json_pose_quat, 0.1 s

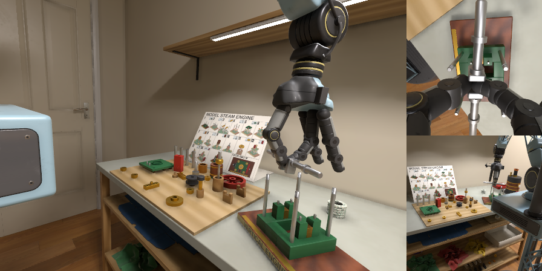R 589 -200 992, -9 7 -99, 79 -61 -11, 0, tips 0 -16 174, 30 105 172, 0 6 175, -30 105 172. Camera 132 -349 1096, 73 66 -15, 68 -74 5
{"arm": {"position": [0.589, -0.200, 0.992], "rotation": [0.051, -0.897, -0.439, 0.023], "gripper": 0.000, "thumb": [0.000, -0.016, 0.174], "index": [0.030, 0.105, 0.172], "middle": [0.000, 0.006, 0.175], "ring": [-0.030, 0.105, 0.172]}}

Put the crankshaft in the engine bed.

{"arm": {"position": [0.572, -0.228, 0.950], "rotation": [0.045, -0.875, -0.482, 0.026], "thumb": [0.000, -0.007, 0.170], "index": [0.030, 0.108, 0.170], "middle": [0.000, -0.006, 0.169], "ring": [-0.030, 0.108, 0.170]}}
